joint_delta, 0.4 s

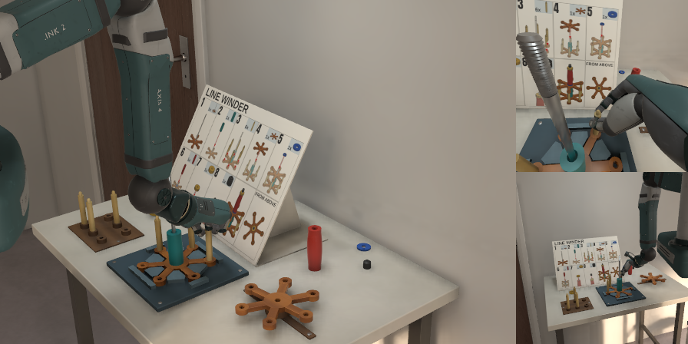R joints -32 67 116 -53 49, 477 298 848, 6 57 -82, 99 -10 0, 5, tips 16 33 124, 16 60 126, 6 45 63. Torso joints 786. Camera 184 -971 1538, 28 87 -40, 95 -31 -3

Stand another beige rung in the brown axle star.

R500500500500500519t500487500i499513500m500499509
